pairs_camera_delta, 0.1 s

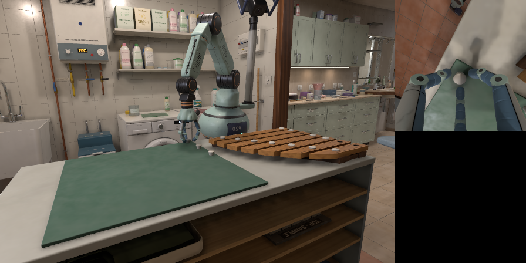R -44 35 1085, 2 98 21, 45 18 -87, 39, tips 0 -28 147, 24 13 147, -24 14 146. Base. Camera 294, -3 -98 -21

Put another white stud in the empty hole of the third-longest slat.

position x=+0 y=+3 z=+1 thumb thumb_x=+0 thumb_y=+0 thumb_z=+0 index index_x=+0 index_y=+0 index_z=-1 middle middle_x=+0 middle_y=+0 middle_z=+0 | base forward=+0 left=+0 turn_left=+0.0
